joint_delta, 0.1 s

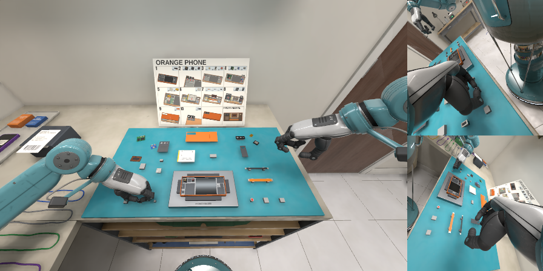R joints 46 65 -18 127 96 -83 -15, 400 -246 151, 0 0 -100, 42 91 0, 13, tips 17 27 106, 17 67 108, 6 43 74. L joints 26 55 -25 129 88 -81 -38, 326 194 15, -9 -1 -100, -2 100 0, 0, tips 17 -34 106, 19 -56 108, 6 -43 68. Torso joints 260. Base. Head 0 46. Camera 168 0 466, 70 0 -72, 0 -100 0

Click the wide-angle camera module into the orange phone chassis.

R500500500500500500500501t500500500i499500500m500500500 L524505510513523484524499t500499499i500503499m500499499
